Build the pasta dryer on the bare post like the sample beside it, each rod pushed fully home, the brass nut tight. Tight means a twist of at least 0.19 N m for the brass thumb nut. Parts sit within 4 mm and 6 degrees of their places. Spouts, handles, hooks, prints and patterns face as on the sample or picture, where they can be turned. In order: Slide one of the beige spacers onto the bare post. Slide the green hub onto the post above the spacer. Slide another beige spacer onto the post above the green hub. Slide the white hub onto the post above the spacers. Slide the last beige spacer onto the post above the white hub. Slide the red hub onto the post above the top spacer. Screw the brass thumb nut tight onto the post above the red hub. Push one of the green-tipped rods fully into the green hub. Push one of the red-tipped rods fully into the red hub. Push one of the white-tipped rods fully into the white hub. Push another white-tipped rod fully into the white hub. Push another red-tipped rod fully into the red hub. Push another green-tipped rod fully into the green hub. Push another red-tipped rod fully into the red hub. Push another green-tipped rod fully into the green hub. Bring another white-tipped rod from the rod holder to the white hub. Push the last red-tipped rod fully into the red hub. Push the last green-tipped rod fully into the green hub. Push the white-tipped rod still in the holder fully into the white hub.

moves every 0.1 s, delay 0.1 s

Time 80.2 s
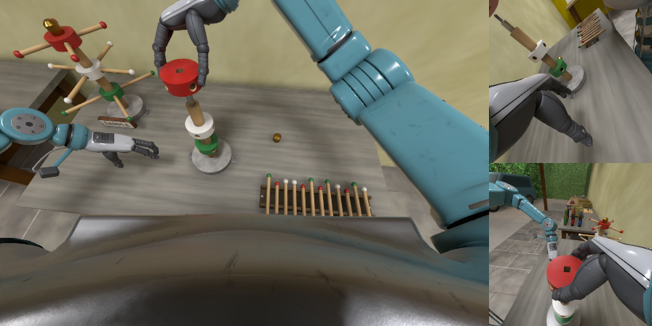C565 R467556324480581444406500533072t516504624i521590626m504591625e552551307 L414617305500600500406500465094t515508624i521399625m504398626e364539241 E500565

Rt500514500i500492500m500495500
Rt500513500
Rt500511500i500494500
Rt500510500
Ri500495500m500496500
Rt500508500
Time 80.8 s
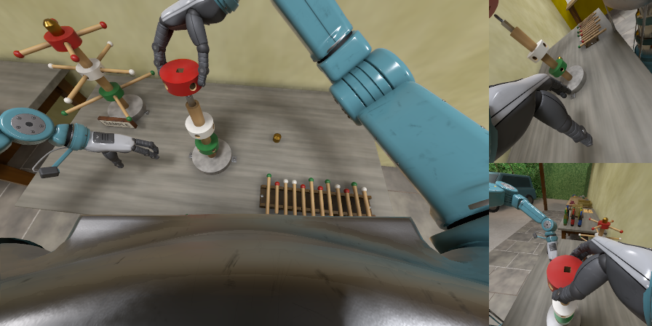C565 R467556324480581444406500534072t515504624i521590625m504591625e552551307 L414617305500600500406500465094t515508624i521399625m504398626e364539241 E500565

R500502500502501499500t500507500i500496500m500497500
R499505499503501499500i500497501
R499509499503500499500t500506501
R500512500503500499500
R500514500t500508500i500495500
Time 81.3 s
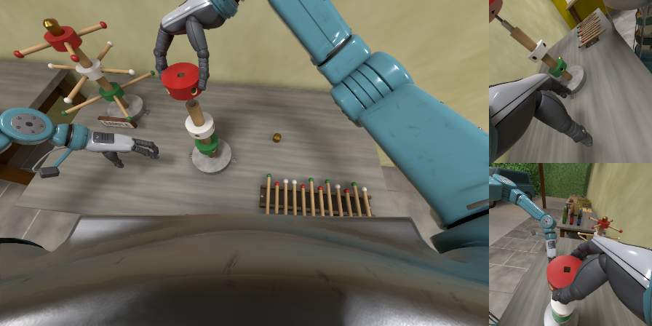C565 R467559324481583448406500534073t515503624i521590626m504591625e552552307 L414617305500600500406500465094t515508624i521399625m504398626e364539241 E500565

R500516500t501515500i500492500m501495500
R500516500t501524498i500486499m501491499
R500514500t501528498i500483500m500490499
R500512500t501523498i499486500m500491499
R500511500t501517500i499490501m500493500
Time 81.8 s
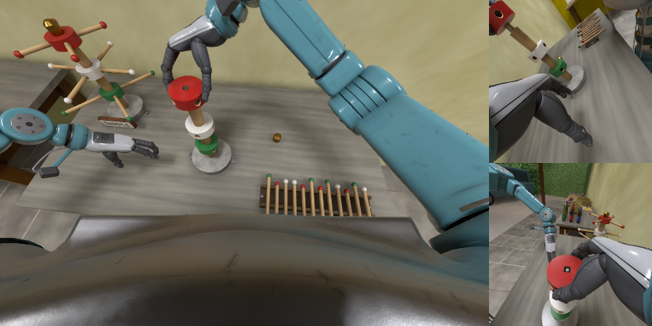C565 R467567324481584449406500534070t515505624i521590625m504591625e553557306 L414617305500600500406500465094t515508624i521399625m504398626e364539241 E500565

R500510500t501513500i500492500m500495500
R500509500t501510500i500494500
R500506500
hold
Rt500510500
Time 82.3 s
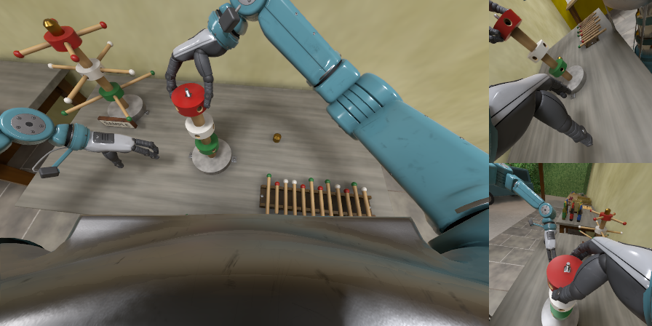C565 R467572324481584449406500534072t516504624i521590625m504591625e554559305 L414617305500600500406500465094t515508624i521399625m504398626e364539241 E500565

Rt500509501i500495501m500496500
Rt500506500i500496500m500497500
Rt500502500i500499500m500499500
Rt500500499i500501500m500501500
Rt500499500i500501500m500501500
Rt500498500i500502500m500502500
Rt500498500i500502500m500503500
Rt500494500i500505500m500506500
Rt500490500i500509500m500509500
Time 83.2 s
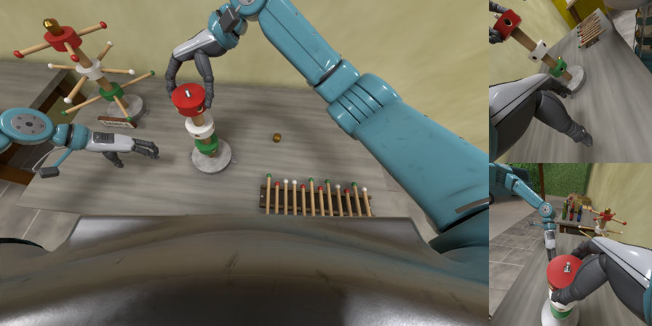C565 R467572324481584449406500534077t516501624i521593625m504593625e554559305 L414617305500600500406500465094t515508624i521399625m504398626e364539241 E500565

Rt500492500m500506500
hold
Rm500501500
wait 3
R500498501
R502489506
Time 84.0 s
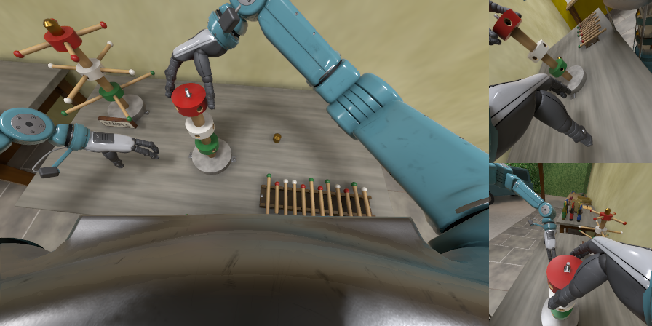C565 R467572324481584449406500534095t516492624i521602625m504602625e554559305 L414617305500600500406500465094t515508624i521399625m504398626e364539241 E500565

R505480512e499482506
R508478517
R512482519501500500500
R518495522503499499500
R525509526506499498500
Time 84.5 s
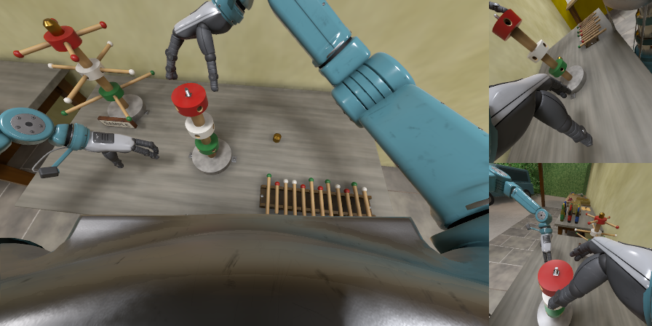C565 R470563331481584449406500534095t516492624i521602625m504602625e553551307 L414617305500600500406500465094t515508624i521399625m504398626e364539241 E500565

R531522527507499498500
R534530526508499497500
R536535522509499497500
R537537518509499497500
R538537513509498497500
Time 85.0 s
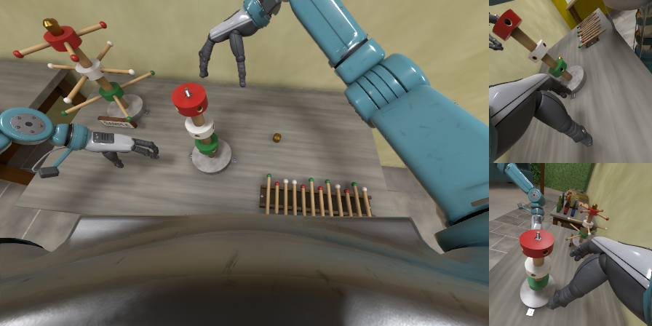C565 R486575345485591460405499532095t516492624i521602625m504602625e561554307 L414617305500600500406500465094t515508624i521399625m504398626e364539241 E500565

R539538510510498496500
R539538506510499497500
R539539504509499497500e532517486
R539539503509498497500
R539539504509498496500
